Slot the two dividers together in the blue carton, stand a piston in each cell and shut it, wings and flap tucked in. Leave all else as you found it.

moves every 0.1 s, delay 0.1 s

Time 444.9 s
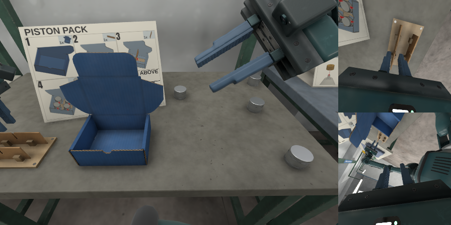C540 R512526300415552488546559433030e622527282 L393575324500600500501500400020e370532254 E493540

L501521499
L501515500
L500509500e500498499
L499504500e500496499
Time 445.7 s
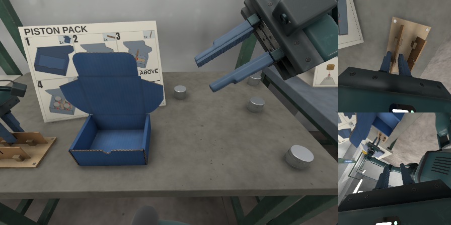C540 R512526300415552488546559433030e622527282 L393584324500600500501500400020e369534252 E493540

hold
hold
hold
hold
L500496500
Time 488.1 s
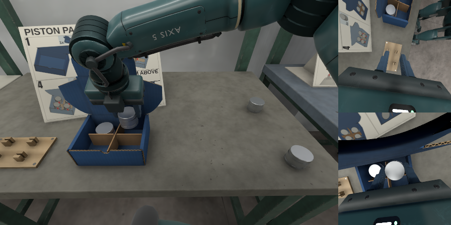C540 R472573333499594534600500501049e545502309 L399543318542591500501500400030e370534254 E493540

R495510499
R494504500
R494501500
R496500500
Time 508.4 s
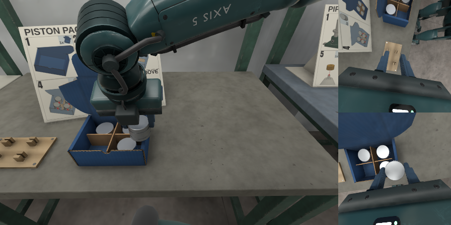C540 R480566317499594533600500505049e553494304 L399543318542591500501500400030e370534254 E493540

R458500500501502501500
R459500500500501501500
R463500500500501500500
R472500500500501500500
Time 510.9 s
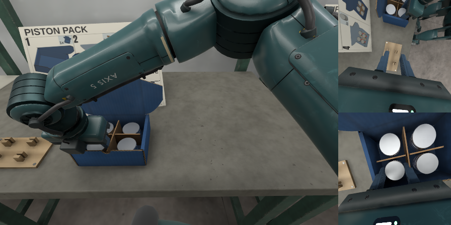C540 R453587317500594534600500501049e522507304 L399543318543591500501500400030e370534254 E493540

hold
R500500500500500500510
R500500500500500500504
R500498500
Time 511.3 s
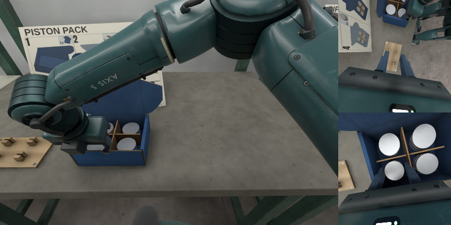C540 R453587317500594534600500501057e522507304 L399543318542591500501500400030e370534254 E493540

R500496500
R500489500
R500482500
R500476500
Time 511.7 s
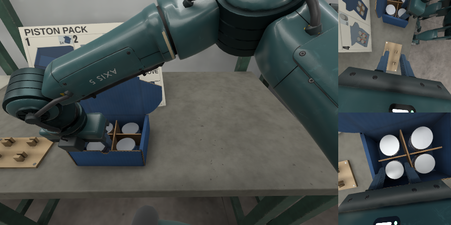C540 R453583317500594534600500501053e523506304 L399543318543591500501500400030e370534254 E493540

R500472499
R500470497
R500469495
R500472494
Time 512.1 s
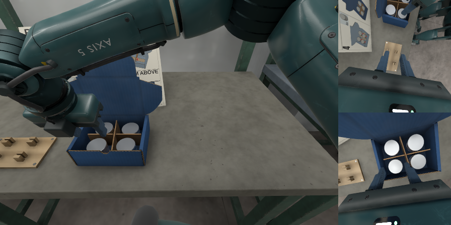C540 R453571316500594534600500501053e525501302 L399543318543591500501500400030e370534254 E493540

R501480494
R500489496
R500496498
hold
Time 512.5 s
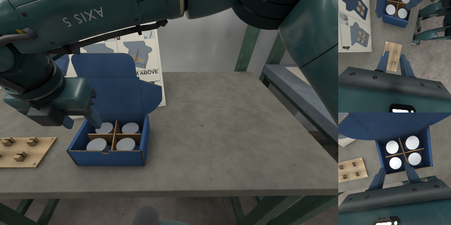C540 R453563314500594534600500501053e527498300 L399543318543591500501500400030e370534254 E493540

hold
hold
B497504498
B493509496
B489516493
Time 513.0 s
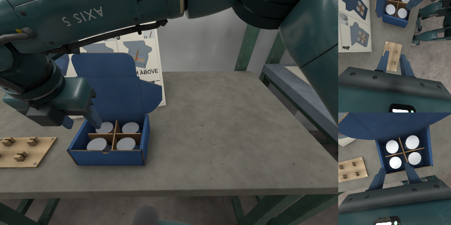C540 R453563314500594534600500501053e527498300 L399543318542591500501500400030e370534254 E493540

B486521491
B482527488
B480530486
B478533485
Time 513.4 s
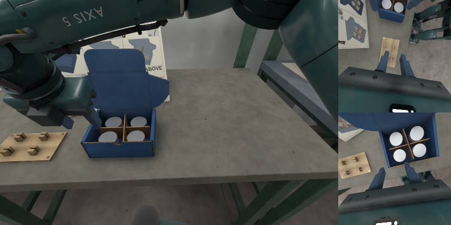C540 R453563314500594534600500501053e528498302 L399543318542591500501500400030e371534255 E493540

B477534485
B477534485
B478533485
B479531486
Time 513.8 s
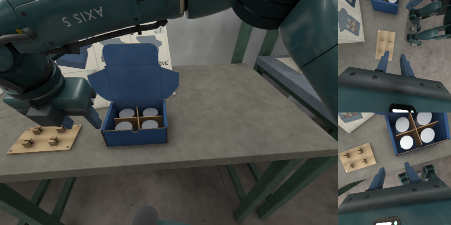C540 R453563314500594534600500501053e528498302 L399543318542591500501500400030e372534255 E493540

B481527488
B485522490
B489517492
B493511495
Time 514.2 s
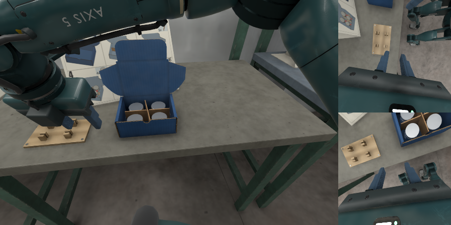C540 R453563314500594534600500501053e527498301 L399543318543590501501500400030e371534255 E493540

hold
hold
hold
hold
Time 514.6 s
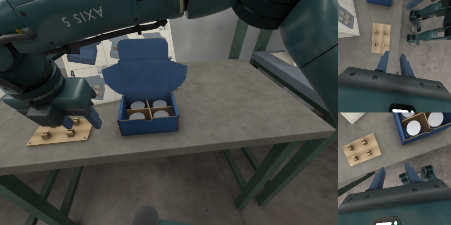C540 R453563314500594534600500501053e526498300 L399543318542591500501500400030e370534254 E493540

hold
R504498504499503501477 L506500506
R508496510498506502500 L514501513500499500500
R514494517497510503500 L524502522500498500500
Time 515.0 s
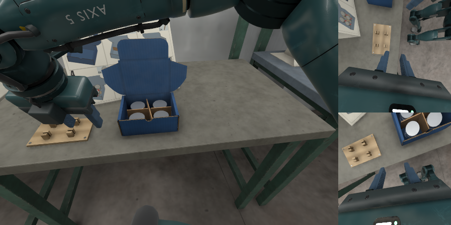C540 R454562315500594533600501498046e527498301 L401543320543590501501500400030e370533256 E493540

R519491523496514503500 L531503529500497500500
R522489526495516504500 L537503535500497500500
R522489527495517505500 L539503537500497500500
R523489528495517504500 L540503537500497500500e523493533
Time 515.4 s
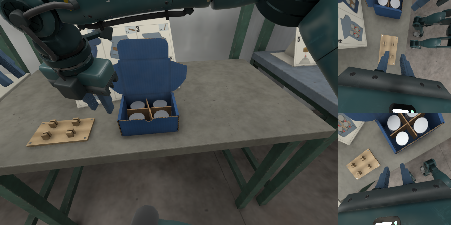C540 R462558325501596527597506476030e535498304 L415544333542591502505500400030e376533267 E493540

R523488528495517504500 L540503536500497500500e526492533
R522488527495517505500 L539502537501497500500e528493530
R522489527494518505500 L539502537501497500500
R522489527495518504500 L537502535501497500500
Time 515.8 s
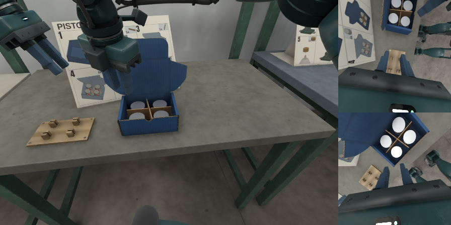C540 R472553338500598518587509451030e544498307 L432545350542591504510500400030e387529281 E493540

R524489527495517504500 L535502532
R527489526495517505500 L526502525501498500500
R532489523495517505500 L517501516
R538490520495517504500e526499500 L507500508500499500500
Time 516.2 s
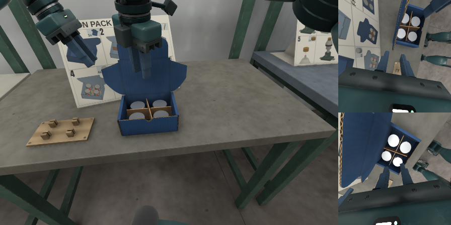C540 R484549349497599511570510429030e550500309 L446546362542591505513500401030e402527292 E493540

R542491518495517504500e530498499
R545490518495518505500e532500499 L500500500
R543491517495517505500
R537493519495517504500
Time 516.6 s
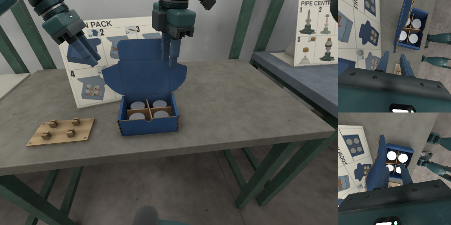C540 R503545357491600504548508412030e563501309 L447546363542591505513500401030e404527294 E493540

R528495520494517504500
R515498523495517504500
R504501525495515504500
R498502520496511503500
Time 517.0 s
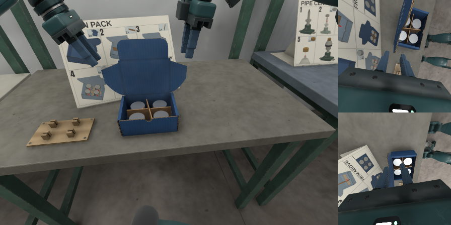C540 R513543367485599499523502403030e568503310 L447546363542591505513500401030e404527294 E493540

R497502514498508502500
R499501507
R500500502500501500500
hold
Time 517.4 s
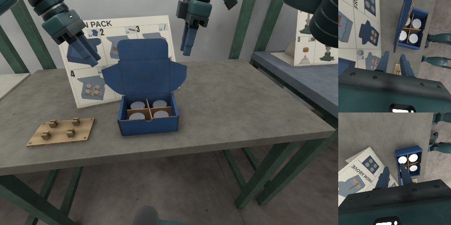C540 R512544372482598497513500401030e562506312 L447546363542591505513500401030e404527294 E493540

hold
R499505499500500500497 L502504500500500500497
R499510499 L505508501
R499516499500501500497 L507514501500500500497
R498519498 L509518501500501500500
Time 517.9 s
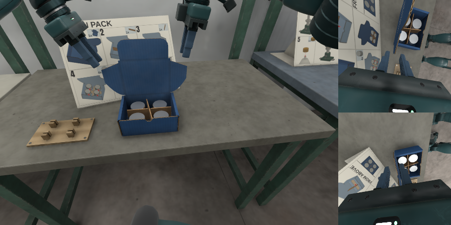C540 R512546372483598497513499401027e563507313 L448548363542591505513500401027e404528294 E493540

R498521499 L509519501
R497519500500500500497 L509517501500500500497
R497514500 L506512501
R498508499500500500497 L503508500500500500497
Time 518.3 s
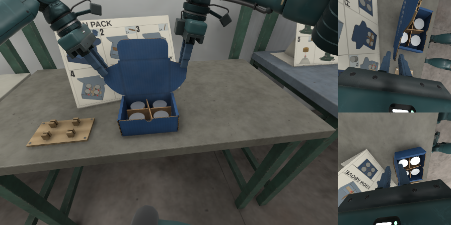C540 R511554371483598497512500401021e565510314 L452556364542591505512500401021e404532295 E493540

R500504499
L500501500
hold
R500500500500500500497 L500500500500500500497
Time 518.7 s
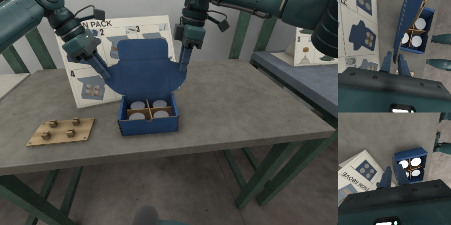C540 R510557371483598497512500401018e566511314 L452558364542591505512500401018e404534295 E493540

hold
R500500500500500500497 L500500500500500500497
hold
R500500500500500500497 L500500500500500500497
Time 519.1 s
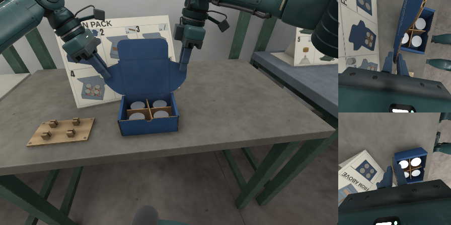C540 R510557371483598497512500401012e566511314 L453558364542591505512500401012e404534295 E493540

hold
R500500500500500500497 L500500500500500500497
hold
R500500500500500500497
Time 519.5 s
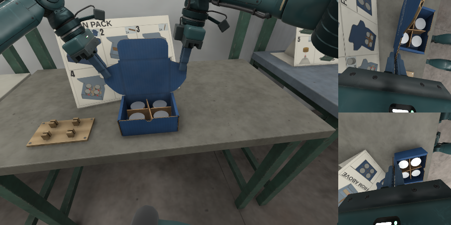C540 R510557371483598498512500401003e566511314 L453558364542591505512500401003e404534295 E493540

L500500501500500500497
hold
R500500500500499500506
L500500500500499500506
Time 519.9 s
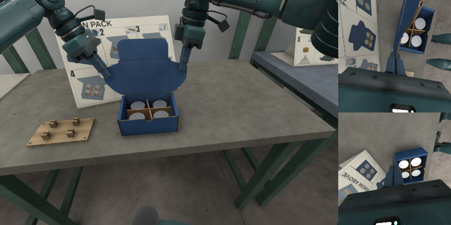C540 R510557371483598497512500401002e566511314 L453558364542591505512500401002e404534295 E493540

hold
hold
hold
R500500499500503500500 L500500500500497500500
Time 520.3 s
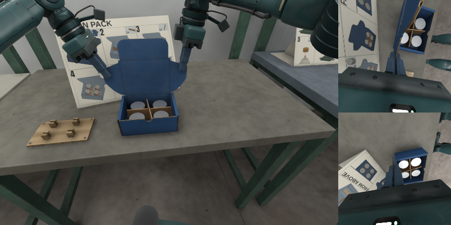C540 R510557371483598497513500401002e566511314 L453558364542591505512500401003e404534295 E493540

R500500498500506500500 L500500499500494500500
R500500496500510500500 L501500497500490500500e489499492
R499500495500514500500e507491494 L502500495500486500500
R499500494500516500500 L502500494500483500500
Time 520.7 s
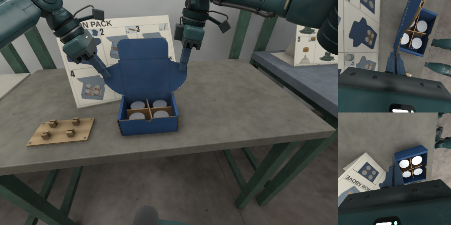C540 R511557370483598500500500400002e568510313 L453558363541591510524500403003e401533293 E493540

R499500494500517500500 L503500494500483500500
R498500494501517500500 L503500494501483500500
R498500493502517500500 L504500493501483500500
R498500492502517501500 L504500493502483500500
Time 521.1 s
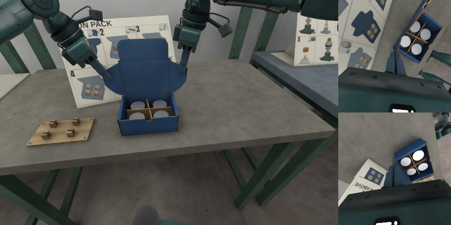C540 R510557367483598505475501403002e571506311 L454558360537590522548502412003e395534289 E493540

R498501492503517501500 L505501493503483500500
R497501493503517501500 L505501493503483499500
R497501493503517501500 L505501493503483499500e493495493
R497501493503517502500 L506501493503484499500
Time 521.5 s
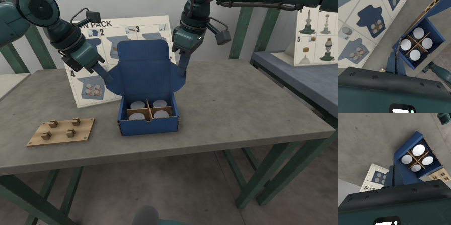C540 R509557364484598514451505413002e575502308 L455558357530589535570505428003e391534285 E493540

R496501493503517502500 L506501493503484499500
R496502493504517502500 L506502493503484499500
R496502494504517502500 L507502493504484499500
R496502494504517503500e498488491 L507502494504484498500
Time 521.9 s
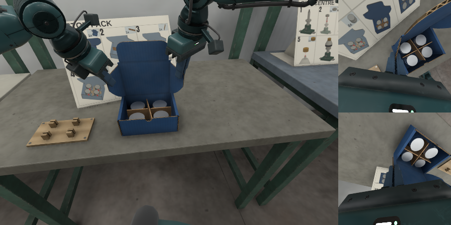C540 R508558360486596523430507429002e576498305 L458559354521586547586507449003e389532283 E493540

R496503494505517503500e496487491 L507503494504484498500
R496503494505517504506e496488492 L507503494505484498500
R496503495504516504500e495489492 L508503495505485498500
R496503495504516504500 L508504495505485497500
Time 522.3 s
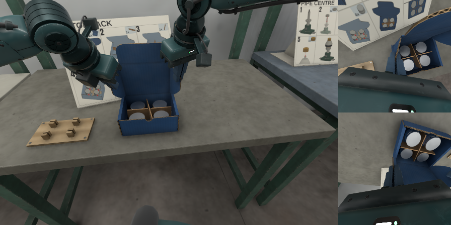C540 R506559358488594533414507449002e575493301 L460560352510581558596508473003e390531284 E493540

R496504495505516504500 L508504495505485497500
R496504495506516505500e494493496 L508505495506485497500
R496505495507515505500e497497499 L508506495507486497500
R496506495508514505500e495496497 L508507495508488497500
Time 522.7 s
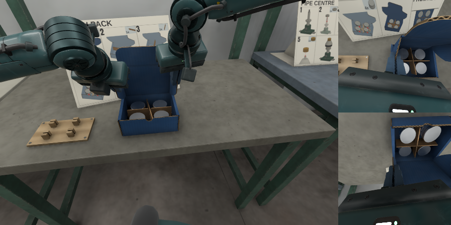C540 R504560355491589544404504471002e573488298 L463561350498574567600504498003e393531287 E493540

R497508494509513506500e495496497 L507509494510489498500
R498509493512509505500e498498499 L506511493512492499500
R500511493514505504500e499502502 L504512493513496500500
R501511493514503503500e499505505 L503513493513499501500e502508502
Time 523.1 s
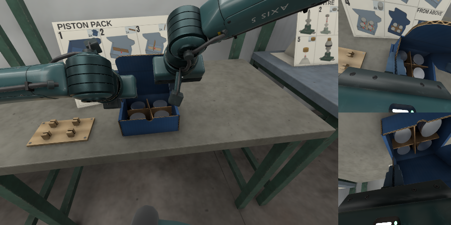C540 R503563352492580560401500487002e571487296 L465564347489561579599500514003e397533290 E493540

R501511494513501502500e496504505 L503513494513500502506
R501508496510500502500 L502511495510501501500
R500505497507500501500 L502508497506501501500
L501505498
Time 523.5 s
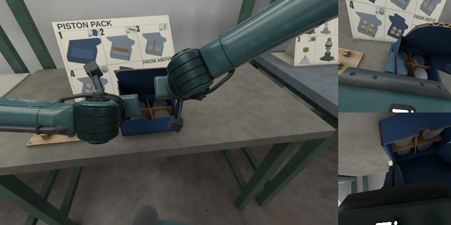C540 R504567349490567574401499488002e570488298 L465568345488545589599499514003e397536291 E493540

L501503499500501501500
hold
hold
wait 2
R500500500500501500514
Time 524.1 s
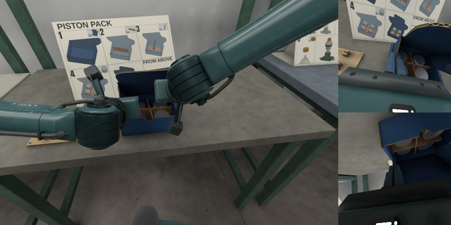C540 R503567349490566575401499488002e569488298 L465568345488543589599499514003e397537291 E493540

hold
R500500500500500500500
hold
R500499498
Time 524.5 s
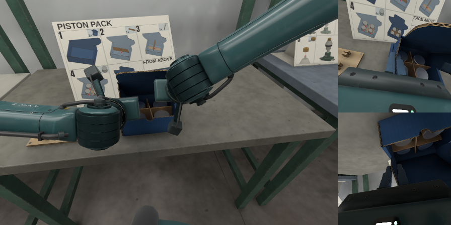C540 R503567349491565575401499489016e569488298 L465568345488543590599499514003e397537291 E493540

R501497495
R502493492
R502488488499499499500
R503486488498497498500
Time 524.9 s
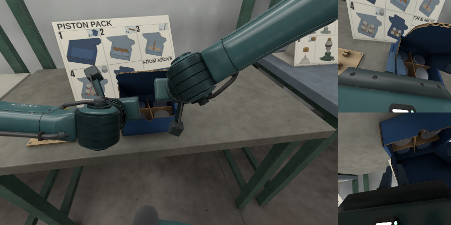C540 R504565346491566575401499488016e570487297 L465568345488543590599499514003e397537291 E493540

R505485491498493497500
R507487496496490495500
R509487501494487493500e528505493
R509487503494486492524e530509496
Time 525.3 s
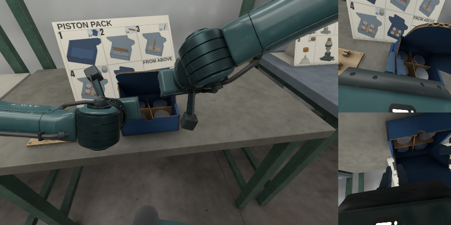C540 R506559343486570570403504477016e577485292 L465568345488543590599499514003e397537291 E493540

R509487503494485492500e526508494
R509487503494485492500e521506493 L501502499
R510487503494485492500e518506494
R509487503494484492500e516507497
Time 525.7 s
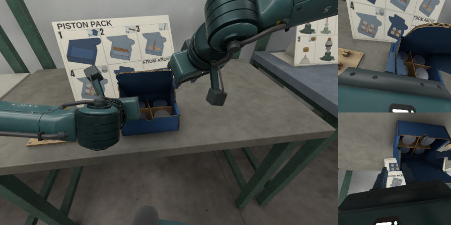C540 R510553344480578560412512455040e588488290 L465568345488543590599499514003e397537291 E493540

R509487503494484492500e513507499
R510487502494485492500
R509487502494485492500
R507487502494485492500
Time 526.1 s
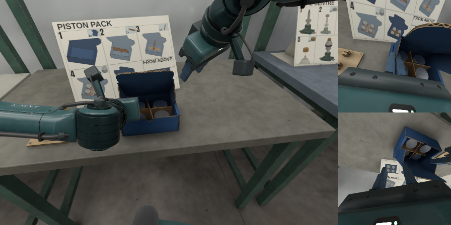C540 R514547345477585547426516434040e594491289 L465568345488543590599499514003e397537291 E493540

R502489503494485493500
R495491503494485492500
R487492503494484492500
R481493503495484492518
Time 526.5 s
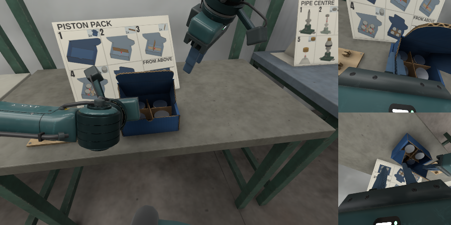C540 R514542347478592533446517418040e593493292 L465568345488543590599499514003e397537291 E493540

R480494503495485492500
R479494503494485492500
R479494503494485493500
R479494503494485493500
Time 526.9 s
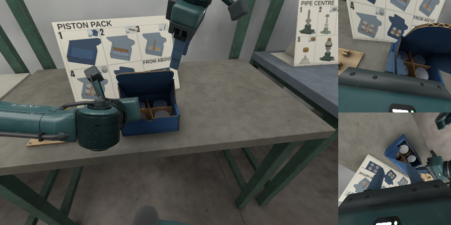C540 R505539348483596520469514406058e580493299 L466568345488543590599499514003e398537291 E493540

R479494504494485493500
R479495503495485492500
R478497502495486492500
R476500499495487493500
